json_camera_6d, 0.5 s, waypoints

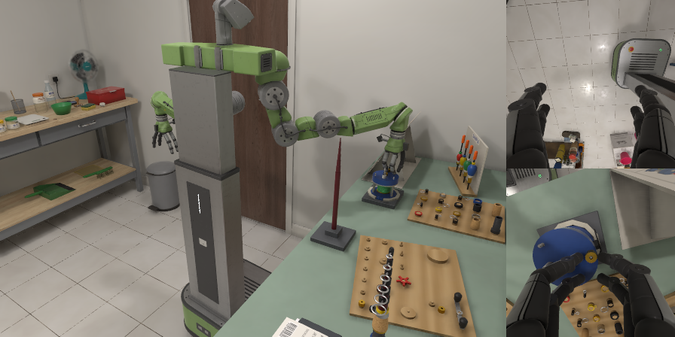R 609 4 1630, 3 91 42, 74 -30 60, 20, tips 18 -18 147, 18 18 147, -18 17 146, -18 -17 146. L -460 -110 1963, 3 91 41, 77 24 -59, 126, tips 18 74 147, 18 -74 147, -18 -74 147, -18 74 147. Base. Camera 820, -3 -91 -41
{"right": {"position": [0.609, 0.004, 1.630], "rotation": [-0.668, -0.293, 0.684, 0.744, -0.296, 0.599], "gripper": 0.020, "thumb": [0.018, -0.018, 0.147], "index": [0.018, 0.018, 0.147], "middle": [-0.018, 0.017, 0.146], "ring": [-0.018, -0.017, 0.146]}, "left": {"position": [-0.460, -0.110, 1.963], "rotation": [0.633, -0.333, 0.699, 0.774, 0.242, -0.586], "gripper": 0.126, "thumb": [0.018, 0.074, 0.147], "index": [0.018, -0.074, 0.147], "middle": [-0.018, -0.074, 0.147], "ring": [-0.018, 0.074, 0.147]}, "base": [0.000, 0.000, 0.000]}

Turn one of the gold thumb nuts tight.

{"right": {"position": [0.614, -0.004, 1.648], "rotation": [-0.941, 0.164, -0.295, -0.336, -0.386, 0.859], "gripper": 0.020, "thumb": [0.019, -0.018, 0.147], "index": [0.018, 0.018, 0.146], "middle": [-0.018, 0.018, 0.146], "ring": [-0.018, -0.018, 0.146]}, "left": {"position": [-0.459, -0.111, 1.963], "rotation": [0.633, -0.332, 0.699, 0.774, 0.243, -0.585], "gripper": 0.126, "thumb": [0.018, 0.074, 0.147], "index": [0.018, -0.074, 0.147], "middle": [-0.018, -0.074, 0.147], "ring": [-0.018, 0.074, 0.147]}, "base": [0.000, 0.000, 0.000]}
